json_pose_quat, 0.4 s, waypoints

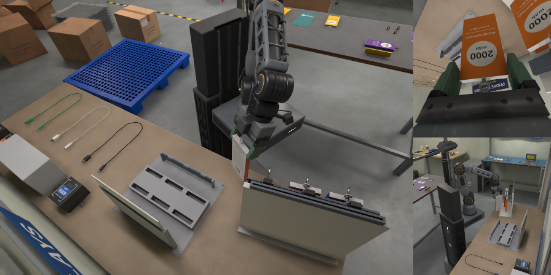R 252 -222 271, -5 -34 -94, 99 -14 0, 77. Base. Camera 545 -506 786, -56 31 -77, 56 83 -7
{"arm": {"position": [0.252, -0.222, 0.271], "rotation": [0.113, 0.743, 0.646, -0.133], "gripper": 0.077}, "base": [0.000, 0.000, 0.000]}

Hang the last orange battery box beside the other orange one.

{"arm": {"position": [0.296, -0.174, 0.261], "rotation": [0.145, 0.530, 0.831, -0.093], "gripper": 0.076}}
